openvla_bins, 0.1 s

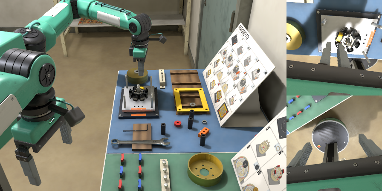R -192 130 607, 2 82 57, -31 54 -78, 110. L -8 -102 1225, 3 82 57, -12 57 -81, 15. Base. Camera 731, -2 -82 -57

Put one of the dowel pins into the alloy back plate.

128 128 128 128 128 128 255 142 120 141 128 125 126 35 128 128 128
